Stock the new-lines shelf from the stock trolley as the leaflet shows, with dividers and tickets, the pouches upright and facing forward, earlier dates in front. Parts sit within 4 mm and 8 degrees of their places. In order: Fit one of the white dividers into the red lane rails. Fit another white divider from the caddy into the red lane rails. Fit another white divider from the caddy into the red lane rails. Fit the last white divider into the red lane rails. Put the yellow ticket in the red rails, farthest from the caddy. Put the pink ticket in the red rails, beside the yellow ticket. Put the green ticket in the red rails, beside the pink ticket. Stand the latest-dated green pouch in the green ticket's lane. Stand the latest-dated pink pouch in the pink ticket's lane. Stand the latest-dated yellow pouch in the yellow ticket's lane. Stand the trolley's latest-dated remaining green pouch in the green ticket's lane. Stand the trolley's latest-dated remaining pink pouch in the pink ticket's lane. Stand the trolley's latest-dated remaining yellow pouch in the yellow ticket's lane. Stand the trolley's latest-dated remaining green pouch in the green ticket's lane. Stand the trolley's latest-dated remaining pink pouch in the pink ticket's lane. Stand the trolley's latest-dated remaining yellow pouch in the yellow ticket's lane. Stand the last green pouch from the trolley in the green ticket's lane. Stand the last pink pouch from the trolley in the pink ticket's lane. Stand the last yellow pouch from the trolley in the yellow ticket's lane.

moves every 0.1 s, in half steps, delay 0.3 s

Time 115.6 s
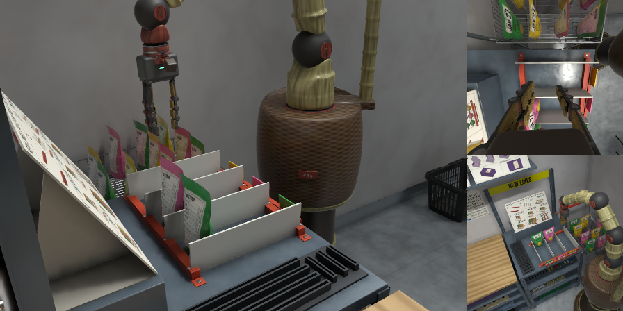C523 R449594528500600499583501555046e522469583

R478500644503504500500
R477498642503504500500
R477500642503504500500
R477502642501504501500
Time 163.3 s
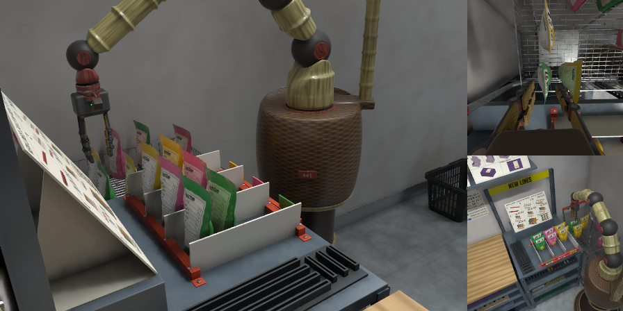C523 R398622545500600500584500555046e482498579

R499566501
R501574501
R503572503
R504564502
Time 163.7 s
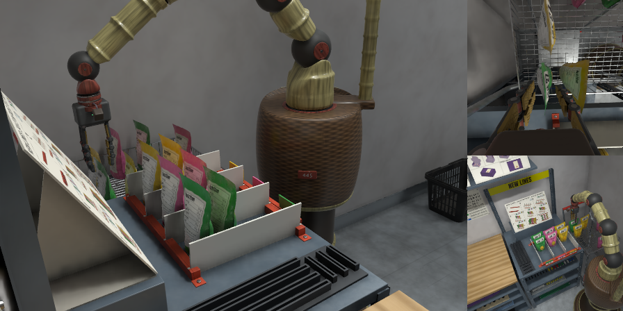C523 R397633545501600500584499554046e478505578

R501554501
R501544501
R501536501499500501482
R503518500
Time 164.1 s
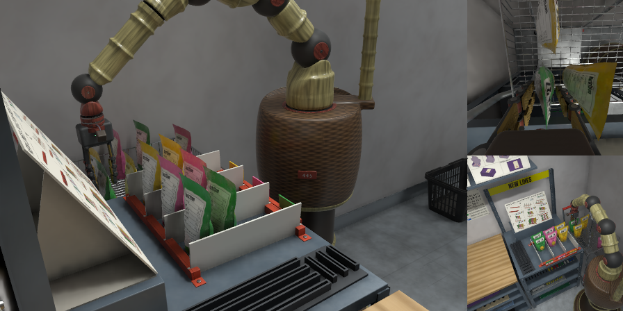C523 R397649545501600500584499554046e474513576

hold
hold
R503496503
hold
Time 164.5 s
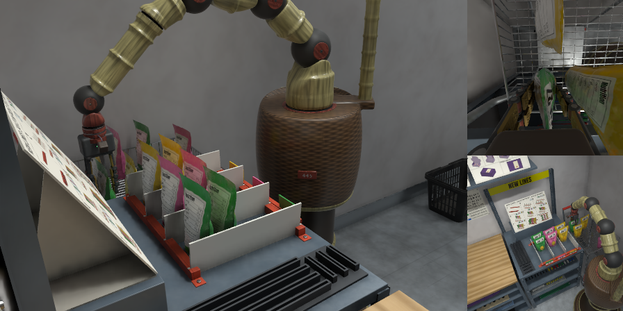C523 R397653545500600500584500554044e473516576

hold
hold
R501492501
R504472502500500500497
